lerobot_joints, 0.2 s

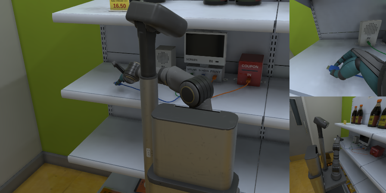R joints -65 6 -1 93 -44 32 116, 345 477 42, 9 76 -64, 99 -12 1, 5, tips 13 27 104, 13 51 105, 5 37 54. Torso joints 299. Base. Camera -855 -177 593, 83 37 -42, 39 -92 -4
{"j1.pos": -64.8, "j2.pos": 6.0, "j3.pos": -0.6, "j4.pos": 92.7, "j5.pos": -44.0, "j6.pos": 32.1, "j7.pos": 116.1, "grip.pos": 6, "thumb_x.pos": 13.1, "thumb_y.pos": 26.5, "thumb_z.pos": 104.3, "index_x.pos": 13.1, "index_y.pos": 50.8, "index_z.pos": 104.8, "middle_x.pos": 5.3, "middle_y.pos": 36.6, "middle_z.pos": 53.9, "t1.pos": 298.7, "forward.pos": 0.0, "left.pos": 0.0, "turn_left.pos": 0.0}

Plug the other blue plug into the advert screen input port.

{"j1.pos": -65.0, "j2.pos": 1.1, "j3.pos": -1.4, "j4.pos": 96.8, "j5.pos": -48.5, "j6.pos": 37.4, "j7.pos": 122.6, "grip.pos": 0, "thumb_x.pos": 14.1, "thumb_y.pos": 40.3, "thumb_z.pos": 100.3, "index_x.pos": 15.4, "index_y.pos": 38.5, "index_z.pos": 100.2, "middle_x.pos": 5.3, "middle_y.pos": 37.4, "middle_z.pos": 53.2, "t1.pos": 298.7, "forward.pos": 0.0, "left.pos": 0.0, "turn_left.pos": 0.0}
